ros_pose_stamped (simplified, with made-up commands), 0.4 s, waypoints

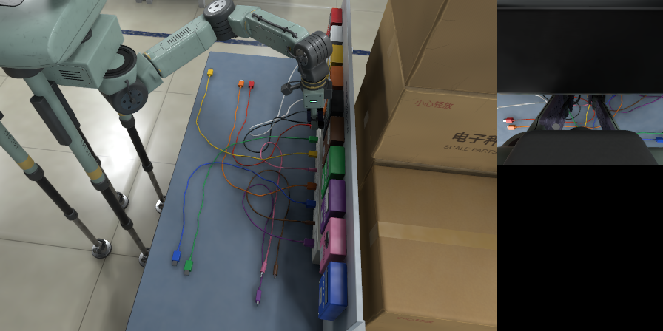R 787 2 185, 17 0 -99, 0 -100 0, 19. Base. Camera 693 -717 975, -8 56 -82, 99 14 0
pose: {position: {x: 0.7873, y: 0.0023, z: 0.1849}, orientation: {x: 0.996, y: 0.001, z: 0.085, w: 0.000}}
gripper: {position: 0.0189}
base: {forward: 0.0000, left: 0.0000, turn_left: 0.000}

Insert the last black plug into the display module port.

pose: {position: {x: 0.7866, y: 0.0021, z: 0.1850}, orientation: {x: 0.996, y: 0.001, z: 0.084, w: 0.000}}
gripper: {position: 0.0343}
base: {forward: -0.0003, left: 0.0000, turn_left: 0.000}
